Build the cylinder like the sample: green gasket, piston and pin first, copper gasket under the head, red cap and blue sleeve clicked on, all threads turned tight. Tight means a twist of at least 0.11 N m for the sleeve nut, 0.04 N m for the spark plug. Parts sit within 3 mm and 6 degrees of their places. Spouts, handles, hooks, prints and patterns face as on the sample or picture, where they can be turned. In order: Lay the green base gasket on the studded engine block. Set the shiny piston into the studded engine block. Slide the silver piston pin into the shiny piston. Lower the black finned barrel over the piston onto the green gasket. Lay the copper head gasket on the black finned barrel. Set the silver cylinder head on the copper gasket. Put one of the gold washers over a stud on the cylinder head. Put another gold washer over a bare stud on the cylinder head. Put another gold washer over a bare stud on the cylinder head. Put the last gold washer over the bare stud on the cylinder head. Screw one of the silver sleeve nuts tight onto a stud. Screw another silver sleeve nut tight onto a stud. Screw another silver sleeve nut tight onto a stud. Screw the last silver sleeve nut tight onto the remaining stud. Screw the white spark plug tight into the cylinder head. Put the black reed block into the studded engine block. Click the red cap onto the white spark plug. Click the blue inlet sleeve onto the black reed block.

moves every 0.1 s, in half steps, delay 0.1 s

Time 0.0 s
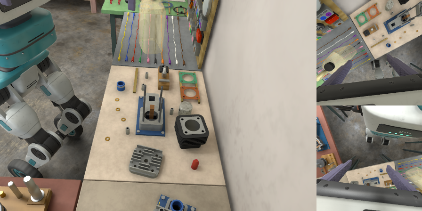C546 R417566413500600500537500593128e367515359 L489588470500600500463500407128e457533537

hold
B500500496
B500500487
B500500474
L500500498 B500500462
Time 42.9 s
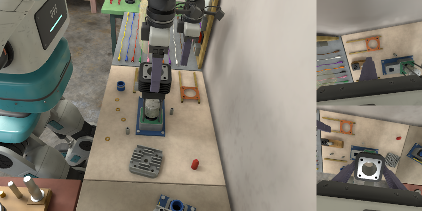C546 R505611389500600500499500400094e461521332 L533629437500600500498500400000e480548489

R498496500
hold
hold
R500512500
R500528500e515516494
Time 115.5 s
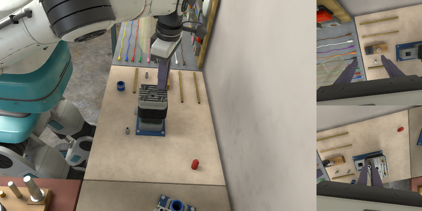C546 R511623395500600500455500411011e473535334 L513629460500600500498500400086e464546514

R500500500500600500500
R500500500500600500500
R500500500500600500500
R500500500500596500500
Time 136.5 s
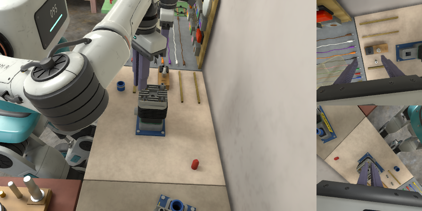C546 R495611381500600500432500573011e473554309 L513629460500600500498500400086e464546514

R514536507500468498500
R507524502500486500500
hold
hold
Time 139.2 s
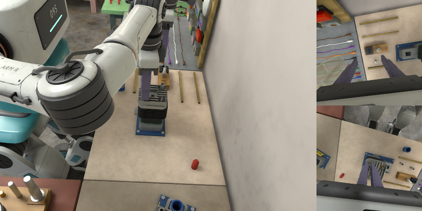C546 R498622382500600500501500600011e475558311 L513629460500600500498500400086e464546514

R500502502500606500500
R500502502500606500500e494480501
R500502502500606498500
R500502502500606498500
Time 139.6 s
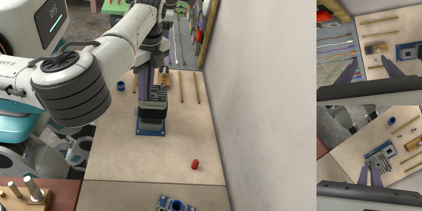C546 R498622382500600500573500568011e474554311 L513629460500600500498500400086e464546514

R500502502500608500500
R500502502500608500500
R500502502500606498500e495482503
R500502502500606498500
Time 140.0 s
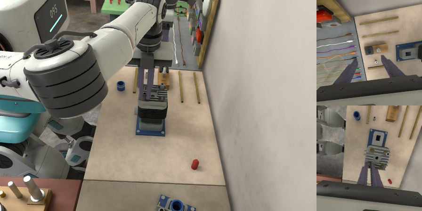C546 R498622382500600500600500492011e473550312 L513629460500600500498500400086e464546514

R500502502500606500500e493478504
R500502502500606500500
R500502502500606498500
R500502502500606498500
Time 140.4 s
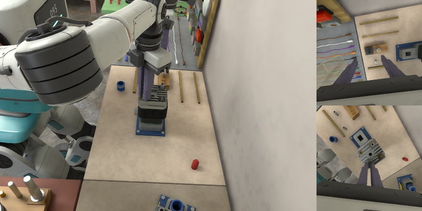C546 R498622382500600500562500422011e471546313 L513629460500600500498500400086e464546514

R500502502500606500500e490474509
R500502502500606500500
R500502502500606498500
R500502502500606498500
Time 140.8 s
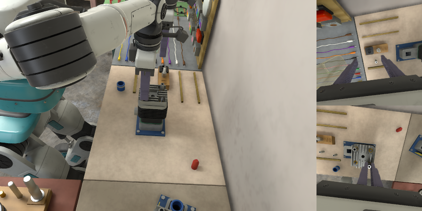C546 R498622382500600500485500401011e469541314 L513629460500600500498500400086e464546514

R500502502500606500500
R502502500500606500500e489470515
R500502500500604500500
R500502500500586500500
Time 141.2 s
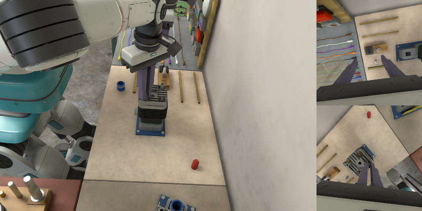C546 R498623382500600500417500444011e467535317 L513628460500600500498500400086e464546514

R500502500500564500512
R500502500500538500500
R500502500500514500500
hold
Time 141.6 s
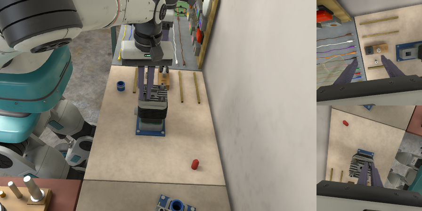C546 R498623382500600500400500491011e465531319 L513629460500600500498500400086e464546514

R500500500500500500500
hold
hold
R502500501
hold
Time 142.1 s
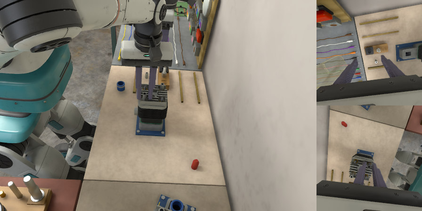C546 R498623382500600500400500492023e465531319 L513629460500600500498500400086e464546514

R500500500
hold
hold
R500500500500458500500
R500500500500414500500
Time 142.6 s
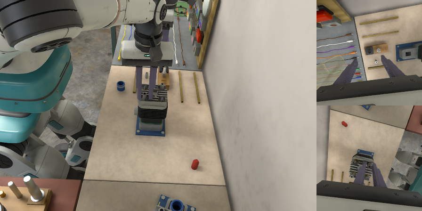C546 R498623382500600500401500488023e465531319 L513629460500600500498500400086e464546514

R500500500500402500500
R500500500500400500500
R500500500500400500500
R500500500500402500500e506518492
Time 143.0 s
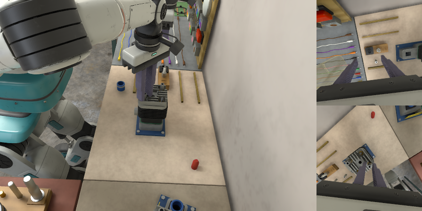C546 R498623382500600500437500423023e468537316 L513629460500600500498500400086e464546515

R500500500500400500500
R500500500500400500500
R500502498500400500500
R500502500500400500500
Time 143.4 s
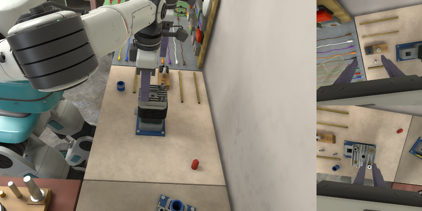C546 R498623382500600500508500400023e470542314 L513629460500600500498500400086e464546515

R500500500500402500500e505516495
R500500500500402500500
R500500500500400500500
R500500500500400500500
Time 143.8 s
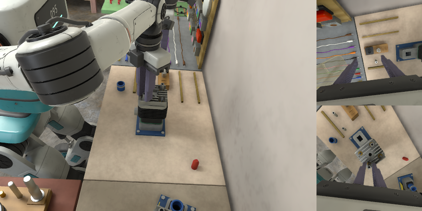C546 R498623382500600500575500434023e471547313 L513629460500600500498500400086e464546515

R500500500500400500500e505514497
R500500500500400500500
R500500500500400500500
R500500500500400500500
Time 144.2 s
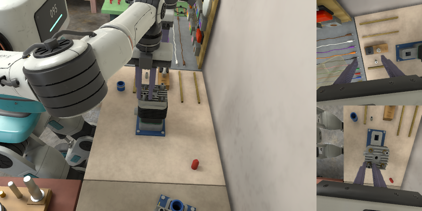C546 R498623382500600500600500505023e473551311 L513629460500600500498500400086e464546515

R500500500498402500500e504512501
R500500500500402500500
R500500500500400502500
R500500500500400500500
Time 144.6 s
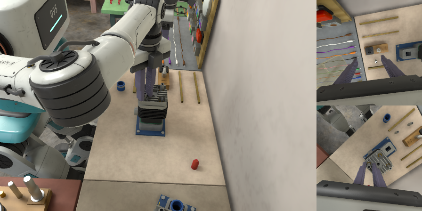C546 R498623382500600500568500573023e474554311 L513629460500600500498500400086e464546515

R500500502500400500500e505510503
R500500500498400500500
R500500500498400500500
R500500500500404500500
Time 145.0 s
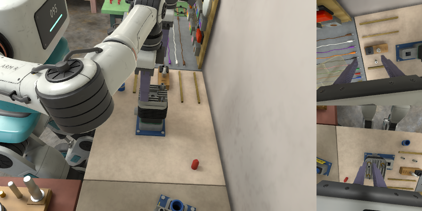C546 R498623382500600500498500600023e475557311 L513629460500600500498500400086e464546515

R500500500500420500500e499504496
R500500500500440500478
R500500500500466500500
R500500500500486500500
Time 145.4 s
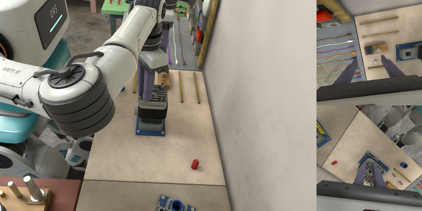C546 R498622382500600500446500584023e475559311 L513629460500600500498500400086e464546514

R500500500500498500500
R500500500500512500500
R500500500500548500500
R500500500500584500500
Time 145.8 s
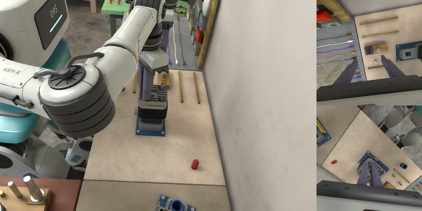C546 R498622382500600500451500587011e475560311 L513629460500600500498500400086e464546514

R500500500500600500500
R500500500500602500500e496482501
R500500502500602500500
R500500502500602500500
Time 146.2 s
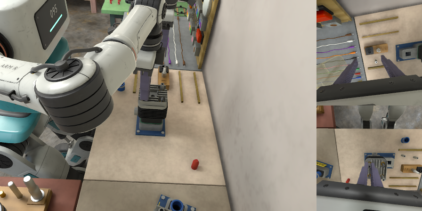C546 R498623382500600500524500597011e475557311 L513628460500600500498500400086e464546514

R500500502500602500500
R500500502500604500500e495482503
R500500502500604500500
R500500502500602500500
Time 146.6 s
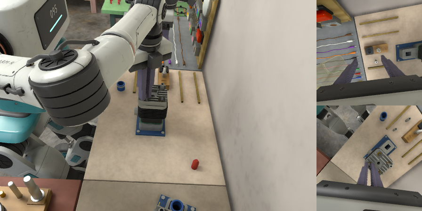C546 R498623382500600500586500550011e474554311 L513629460500600500498500400086e464546514

R500500502500602500500
R500500502500602500500e495478505
R500500502500602500500
R500500502500604500500
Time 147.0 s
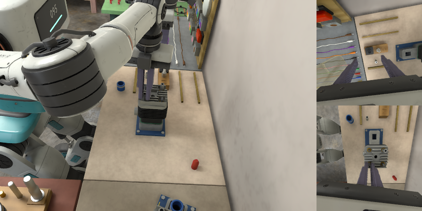C546 R498623382500600500597500474011e473550311 L513628460500600500498500400086e464546514

R500500502500604500500
R500500502500602500500e492474508
R502500501500602500500
R502500501500602500500
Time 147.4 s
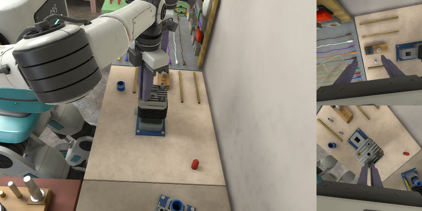C546 R498623382500600500549500413011e471546312 L513629460500600500498500400086e464546514

R502500501500602500500
R502500501500604500500
R502500501500604500500
R502500501500602500500e491474513
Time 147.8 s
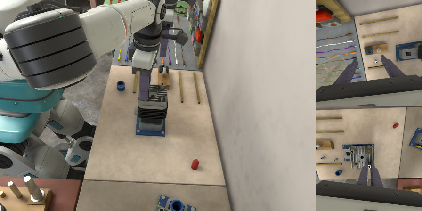C546 R498623382500600500472500404011e469541314 L513629460500600500498500400086e464546514

R502500501500602500500
R502500500500602500500
R502500500500602500500
R502500500500600500500
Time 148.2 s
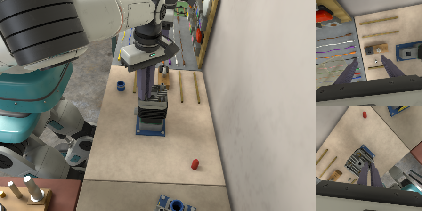C546 R498623382500600500412500452011e467536316 L513629460500600500498500400086e464546514

R502500500500584500500e488474517
R502500500500562500512
R500500500500536500500
R500500500500514500500
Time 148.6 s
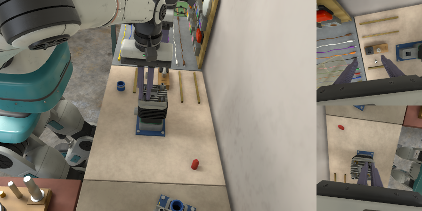C546 R498623382500600500400500507011e465531319 L513629460500600500498500400086e464546514

hold
hold
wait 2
R500500500500458500500
R500500500500414500500
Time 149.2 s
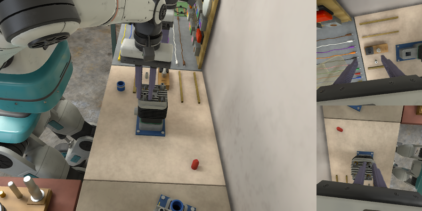C546 R498623382500600500400500510023e465530319 L513629460500600500498500400086e464546514

R502502500500400500500
R500502500500400500500
R500500500500402500500
R500500500500402500500
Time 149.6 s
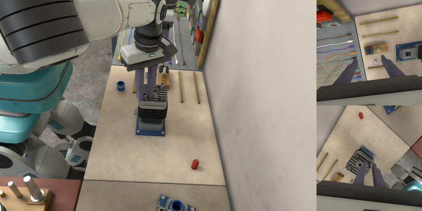C546 R498623382500600500418500443023e467536316 L513629460500600500498500400086e464546515

R500500500500400500500e509518494
R500500500500400500500
R500500500500400500500
R500500500500400500500
